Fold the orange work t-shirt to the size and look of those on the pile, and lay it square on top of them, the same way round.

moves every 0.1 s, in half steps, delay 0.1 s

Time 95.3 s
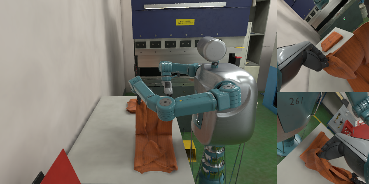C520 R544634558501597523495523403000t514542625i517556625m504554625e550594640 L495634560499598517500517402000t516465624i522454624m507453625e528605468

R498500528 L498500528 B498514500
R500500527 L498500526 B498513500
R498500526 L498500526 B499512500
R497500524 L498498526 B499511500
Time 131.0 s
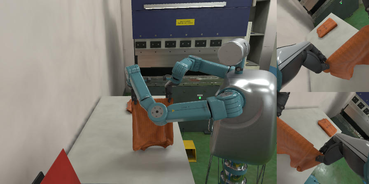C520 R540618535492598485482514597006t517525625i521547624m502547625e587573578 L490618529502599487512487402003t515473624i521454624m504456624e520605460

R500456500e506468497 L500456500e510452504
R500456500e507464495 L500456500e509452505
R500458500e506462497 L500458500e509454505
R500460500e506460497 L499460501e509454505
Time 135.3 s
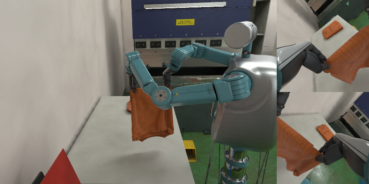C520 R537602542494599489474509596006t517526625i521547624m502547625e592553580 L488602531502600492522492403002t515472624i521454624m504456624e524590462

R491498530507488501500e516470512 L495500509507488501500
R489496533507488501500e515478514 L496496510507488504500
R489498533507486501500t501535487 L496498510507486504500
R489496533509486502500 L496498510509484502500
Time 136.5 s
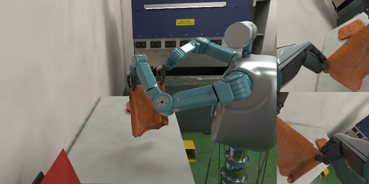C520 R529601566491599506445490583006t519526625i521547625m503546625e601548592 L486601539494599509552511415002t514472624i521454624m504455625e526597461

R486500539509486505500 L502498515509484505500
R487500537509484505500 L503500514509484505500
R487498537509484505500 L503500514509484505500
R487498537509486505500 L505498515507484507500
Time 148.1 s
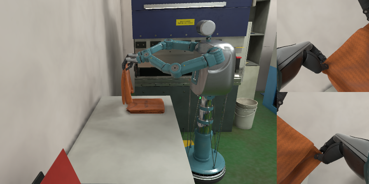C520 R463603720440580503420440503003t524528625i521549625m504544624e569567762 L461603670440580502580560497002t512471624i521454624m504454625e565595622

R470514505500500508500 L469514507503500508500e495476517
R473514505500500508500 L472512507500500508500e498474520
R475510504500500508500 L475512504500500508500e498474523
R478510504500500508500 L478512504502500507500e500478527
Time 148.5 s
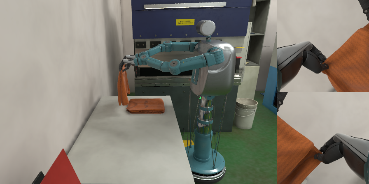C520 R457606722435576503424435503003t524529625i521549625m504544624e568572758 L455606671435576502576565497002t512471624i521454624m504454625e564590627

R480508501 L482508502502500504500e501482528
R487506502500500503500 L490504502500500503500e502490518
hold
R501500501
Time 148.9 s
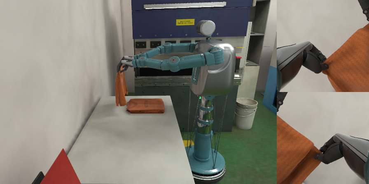C520 R454607722434575503425434503003t524529625i521549625m504544624e567574755 L452607672433574503574567497002t512471624i521454624m504454625e565587631

hold
hold
L499500499
hold
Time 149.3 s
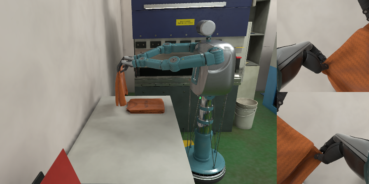C520 R454608722433575503425433503003t524529625i521549625m504544624e567574755 L452608672433574503574567497002t512471624i521454624m504454625e565587631

hold
R506508500 L506508500
R511518500 L513518498
R517526499 L518526498e499522469
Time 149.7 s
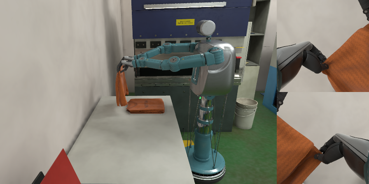C520 R455610722433575503425433503003t524529625i521549625m504544624e567575756 L453609671433574503574567497002t512471624i521454624m504454625e565589629

R521528498 L520526499e499516466
R524528500 L524530500e499518466
R527530500 L527534500e503524467
R530530497 L531532499
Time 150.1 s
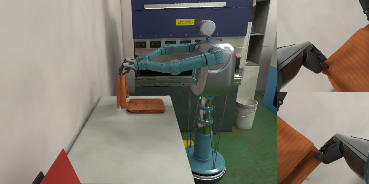C520 R460615722433575503426433503003t524529625i521549625m504544624e569579761 L458615671433574503574567497002t512471624i521454624m504454625e565594622

R534532496 L534532499
R538534497e512510522 L538532497
R540532498 L540532498
R542534498 L541534497500500497500
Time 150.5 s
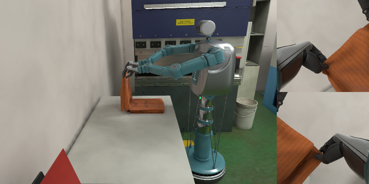C520 R467622721433574503426433503003t524529625i521549625m504544624e571581765 L465622671433574503574567497002t512471624i521454624m504454625e567601615

R544536497500500497500 L544534497
R544534500 L544534497
R545534498 L544534497
R544534500e512512516 L545536498500500497500e512522475
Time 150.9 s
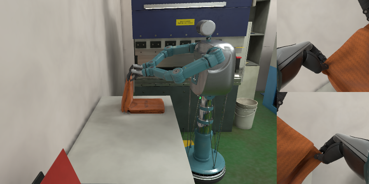C520 R477629721434575503425434503003t524529625i521549625m504544624e575585770 L475629671434575503575566497002t512471624i521454624m504454625e570607609

R542536498500500497500 L544536500
R542536498 L542536498
R544536497 L542536498
R542534498 L541534497e524532486
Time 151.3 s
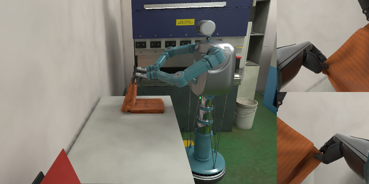C520 R486637720435576502424435503003t524529625i521549625m504544624e577589773 L484637670435576503576565497002t512471624i521454624m504454625e573613605

R541534497 L541532497
R540532498 L540532498499500499500
R538532500e509512508 L537530499
R537528499 L537530499
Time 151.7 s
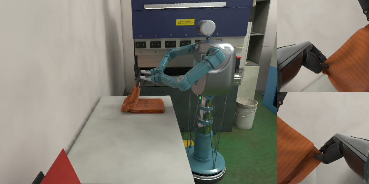C520 R496645720435576503424435503003t524529625i521549625m504544624e580593775 L494645670435576503576565497002t512471624i521454624m504454625e578619603

R534526499 L534528499
R531526499500500497500 L531524499501500499500
R528524499 L528524499
R525520499 L525520499
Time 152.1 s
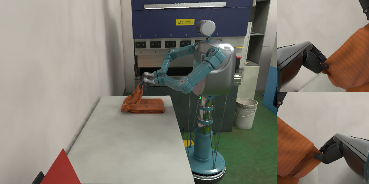C520 R502650720436577502423436503003t524529625i521549625m504544624e582596776 L500650670436577503576564497002t512471624i521454624m504453625e582622601

R523516499 L523518499
R514510499 L514510499
hold
hold
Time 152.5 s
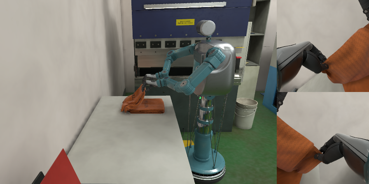C520 R506653720436577502423436503003t524529625i521549625m504544624e583597777 L504653670436577503576564497002t512471624i521454624m504453625e583624600

Lt506470489
hold
R500500500
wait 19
R507506501 L507506498
R516512501 L515512498
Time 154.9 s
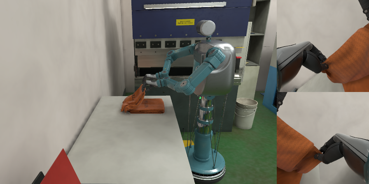C520 R506653720436577502423436503003t524529625i521549625m504544624e583598777 L504653670436577503577564497002t512471624i521454624m504453626e584624600

R521516501 L521516498e505504494
R523518499 L523516499
R524520498e504508498 L524518498
R525520499e504508498 L527522497
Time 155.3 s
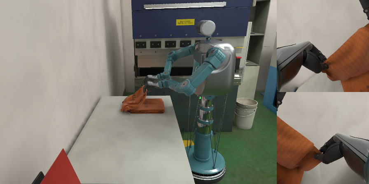C520 R511657720436577502423436503003t524529625i521549625m504544624e584600777 L509656669436577503576564497002t512471624i521454624m504453626e586626599

R528522499e506512500 L528522499
R531524499 L531524499
R531524499 L531524499
R534526499 L532526497
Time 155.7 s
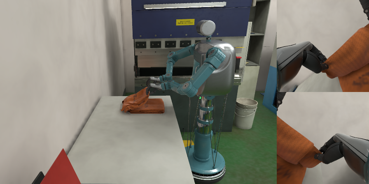C520 R517661720436577502423436503003t524529625i521549625m504544624e586603777 L515661669436577503577564497002t512471624i521454624m504453626e589629598

R534526499 L534528499
R535528500 L535528500
R535528500e508516497 L535528500
R537528499e507516495 L535528497
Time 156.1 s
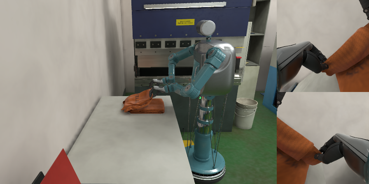C520 R525668720436577502423436503003t524529625i521549625m504544624e589607777 L523668669436577503577564497002t512471624i521454624m504453626e594632597

R535528497e508518494 L535528497
R535530497 L537528499
R534528499 L535528500
R535528500 L537528499e516510501
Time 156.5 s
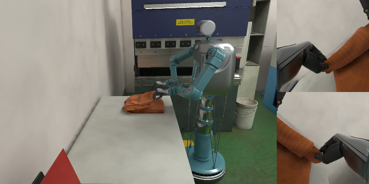C520 R532673719436577502423436503003t524529625i521549625m504544624e591611776 L530673669436577503577564497002t512471624i521454624m504453626e598635597

R535528500 L534528499
R534528499 L532528497
R531526496 L531526499
R530526497 L530524497
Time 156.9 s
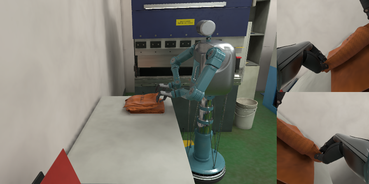C520 R540679719436577502423436503003t524529625i521549625m504544624e594616775 L537679668436576503576564497002t512471624i521454624m504453626e602637597

R528524499 L528524499
R525524499e504514490 L527524497
R524522498 L524522498
R521520498 L521520498
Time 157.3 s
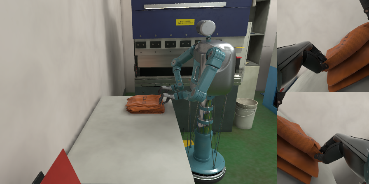C520 R545685719436577502423436503003t524529625i521549625m504544624e595619773 L543685668436576503576564497002t512471624i521454624m504453626e605639597

R520518499 L520520499
R517516499 L517516499
L508510500
R503504500
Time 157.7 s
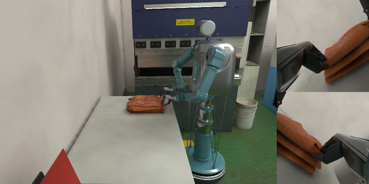C520 R549688718436577502424436503003t524529625i521549625m504544624e597621772 L547688668436576503576565497002t512471624i521454624m504453626e608640598

hold
hold
L501500499
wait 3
R503502500500500503500 L503504500499500501500
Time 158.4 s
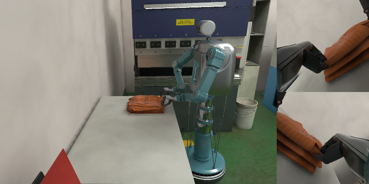C520 R549688718436577502423436503003t524529625i521549625m504544624e597621772 L547688668436576503576564497002t512471624i521454624m504453626e608640598

R503506500502500504500 L503506500499500504500
R503508500500500506500 L503508500500500506500
R504508498500500506500 L504508498502500507500
R506508500500500506500 L504508498500500506500
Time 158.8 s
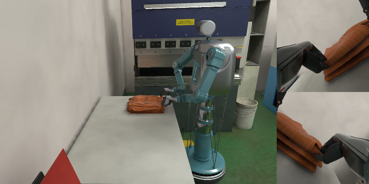C520 R549689718433574503426432503003t524529625i521549625m504544624e598623771 L548689668432574503573568497003t512471624i521454624m504453626e608641599

R504508501500500506500 L503508500500500506500
Le496498507
hold
R500504500
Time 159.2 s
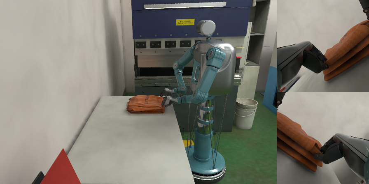C520 R550690718430572503428430503003t524529625i521549625m503544624e599624770 L548690668430571503571570497003t512471624i521454624m504452626e608641600

hold
Rt497530488i497479489m502493495 Lt506471490
Rt496522493i498490495m501502498 Lt505479494i499507496m501502497
Rt494503498i500510500m500518502 Lt503497499i501487501m500482502
Rt492489500i500524500m500529502 Lt503511501i500476502m500475501
Rt491485501i501522500m501522501 Lt502515501i500473500m500479500
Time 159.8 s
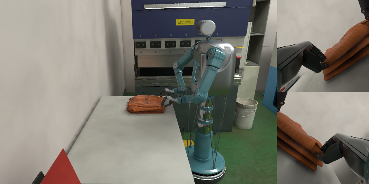C520 R550690718431572503428431503015t520530623i521560626m503561626e599624770 L548690668430572503572570497014t514469623i521442625m504438627e608641600

Rt493483501i501521498m501515499 Lt502517501i500478499m501485498
Rt495487500i500508499m501507499 Lt501517500i500490499
Rt498495500i500502500 Lt501518500i500498500m500497499
Rt501501500m500501500 Lt501518501
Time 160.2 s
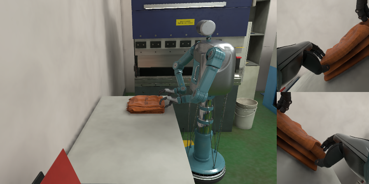C520 R550690718431572503428431503049t513513624i521578625m504576625e599624770 L548689668430572503571570497039t516476622i521422625m504423625e608641600

Rt502504500 Lt501518501
Ri500499500 Lt500517501i500501500
Lt500516501
Lt499512501
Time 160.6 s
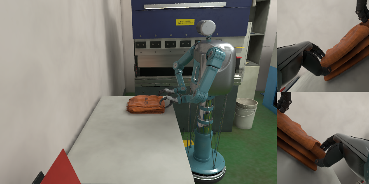C520 R550690718431572503428431503044t515517624i521576625m504576625e599624770 L548690668431572503572569497053t516491624i521424625m504424625e608641600

Lt499496501
Lt499489500
Lt500489500
Lt500491500
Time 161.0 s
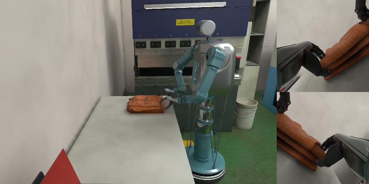C520 R550690718431572503428431503044t515517624i521576625m504576625e599624770 L548690668431572503572570497049t515487624i521424625m504424625e608641600

Lt500492500
hold
L500500500t501495499
hold
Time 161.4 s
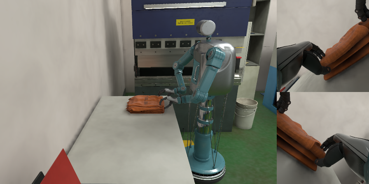C520 R550690718431572503428431503044t515517624i521576625m504576625e599624770 L548690668430572503572570497042t515480624i521424625m504424625e608641600

Lt501498500
Lt500500501
hold
R503494500 L501494499500500497500t500501500
R504482501501500496500 L504482498500500494500
R506470503500500492500 L507470498498500493500t500502500
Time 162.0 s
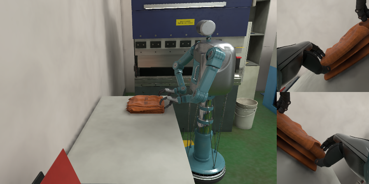C520 R551688718432573503427432503044t515517624i521576625m504576625e599623771 L549688667432573503573568497042t515480624i521424625m504424625e608640599

R509464502498500490500e490472526 L508464497500500492500t500502500
R506460503500500489500 L506460497500500489500
R502456504499500486500 L501456496499500486500
R496452507499498480500 L497452494498500482500
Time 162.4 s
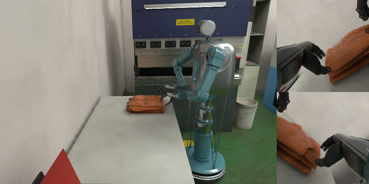C520 R552680719439579502421438503044t515517624i521576625m504576625e597617777 L550680667439579503579561497044t515482624i521424625m504424625e607639594

R491448510499494477500 L493448493499504477500e475480474
R486446512500492476500 L486444492499506475500e466474472
R482444513500490473500 L481444491497510473500e465470473
R478442515500488470500 L478444491497512470500e461466478
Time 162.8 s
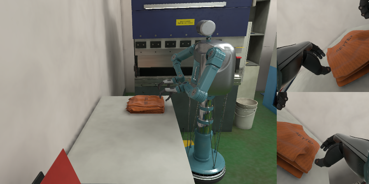C520 R550669722454589500411454498044t515517624i521576625m504576625e596603787 L548669665454589504589546492044t515482624i521424625m504424625e601634588

R475442515502486469500 L478442491496512469500e455462481
R475442515502486469500 L477442490495510470500
R475442515502488472500e504424525 L476444491496510472500
R476444514503490473500e499430516 L476446491496508472500
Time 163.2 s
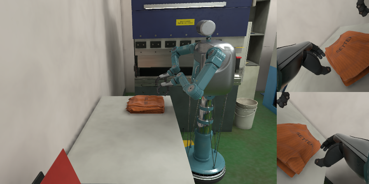C520 R545655725477597498403477488044t515517624i521576625m504576625e597586794 L543655663478597504596523483044t515482624i521424625m504424625e592626585

R475446512503492473500e498438509 L476446491495508473500
R474450514502494474500e497440506 L474448493495508476500
R474452514502494477500 L473450494495508479500
R475454512503494479500 L474454493495506479500
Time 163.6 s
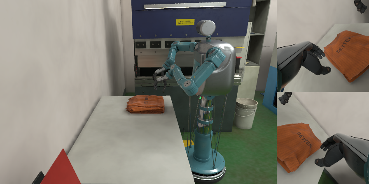C520 R540646728493600499402493483044t515517624i521576625m504576625e596574796 L539645661493600502597507477044t515482624i521424625m504424625e583617585

R475456510503494479500 L474456493495506479500
R475458510503494481500 L474460493495506482500
R476462511504496484500 L476464494495504485500
R481468509504496484500 L479468497497504486500
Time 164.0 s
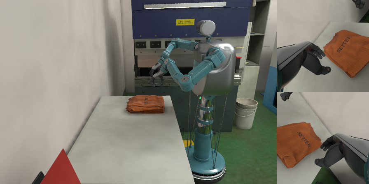C520 R536636730507600502403507479044t515517624i521576625m504576625e594566794 L534637659507600498596493473044t515482624i521424625m504424625e577610588

R482472508502496486500 L481470497498504487500
R487480505502498491500 L486480495497502492500
L491490498
R499498501
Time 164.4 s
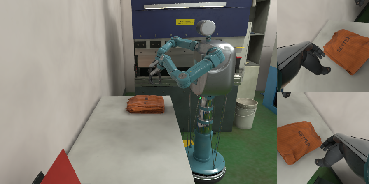C520 R533632731514599503404514477044t515517624i521576625m504576625e593563792 L531632658513599496595486472044t515482624i521424625m504424625e574607590

hold
hold
R485510505499504501500t500494500i500506500m500506500 L486510495501498501500t500506500i500494500m500494500
R469520510500506503500t500489500i500512500m500512500 L470522491500494503500t500512500i500489500m500489500
R459528512499508504500t500485500i500515500m500515500e481508488 L459528489502492504500t500515500i500485500m500485500
